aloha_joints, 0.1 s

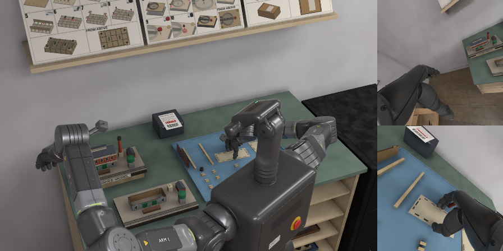R joints 39 69 -62 94 36 -52 68, 471 -461 22, 0 0 -100, 89 -46 0, 43, tips 15 19 124, 23 76 126, 6 78 125, -10 41 58, -22 41 52. L joints 5 119 25 101 112 -76 23, 381 395 501, 0 0 -100, -100 0 0, 96, tips 15 12 123, 21 -106 124, 4 -106 125, -13 -107 122, -28 -104 102. Torso joints 395. Base. Camera -587 888 1454, 56 -57 -60, -71 -71 1
[0.087, 2.074, 0.435, 1.769, 1.962, -1.325, 0.395, 1.00, 0.015, 0.012, 0.123, 0.021, -0.106, 0.124, 0.004, -0.106, 0.125, -0.013, -0.107, 0.122, -0.028, -0.104, 0.102, 0.686, 1.204, -1.075, 1.636, 0.623, -0.907, 1.190, 0.45, 0.015, 0.019, 0.124, 0.023, 0.076, 0.126, 0.006, 0.078, 0.125, -0.010, 0.041, 0.058, -0.022, 0.041, 0.052, 0.395, 0.000, 0.000, 0.000]

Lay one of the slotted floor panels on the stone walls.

[0.087, 2.073, 0.435, 1.769, 1.961, -1.326, 0.395, 1.00, 0.015, 0.012, 0.123, 0.021, -0.106, 0.124, 0.004, -0.106, 0.125, -0.013, -0.107, 0.122, -0.028, -0.104, 0.102, 0.693, 1.214, -1.069, 1.651, 0.636, -0.919, 1.183, 0.30, 0.016, 0.032, 0.122, 0.023, 0.071, 0.125, 0.006, 0.071, 0.124, -0.010, 0.042, 0.056, -0.022, 0.042, 0.051, 0.395, 0.000, 0.000, 0.000]
